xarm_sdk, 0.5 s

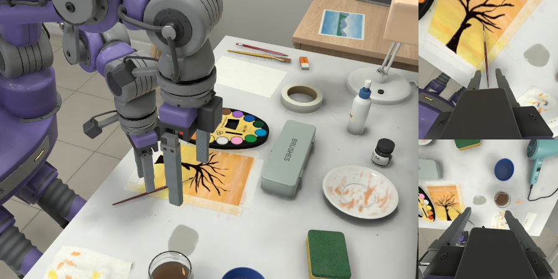R 523 -136 983, 0 0 -100, 0 -100 0, 80. L 367 -15 800, 0 0 -100, 75 -66 0, 34. Camera 712 -529 1416, -29 71 -65, 92 38 1
right.set_servo_cartesian([523.0, -136.1, 983.0, 180.0, 0.0, 0.0])
right.set_gripper_position(850)
left.set_servo_cartesian([367.3, -14.6, 799.9, -179.9, -0.3, 48.9])
left.set_gripper_position(361)

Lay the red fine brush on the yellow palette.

right.set_servo_cartesian([522.9, -135.9, 983.0, 180.0, 0.0, 0.0])
left.set_servo_cartesian([367.5, -14.9, 776.8, -180.3, -0.1, 49.2])
